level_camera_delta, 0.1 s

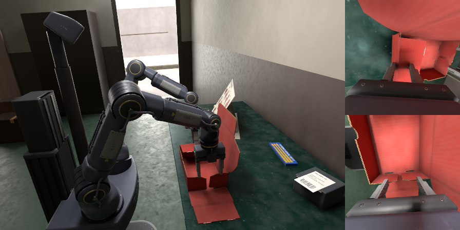R 117 536 710, 3 100 1, 99 -3 10, 78. L 84 533 945, 4 93 -36, 10 -36 -93, 38. Base. Camera 622, -2 37 93, 100 6 0

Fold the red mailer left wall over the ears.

R500510499499500502501 L490511496511501510499 B500500500
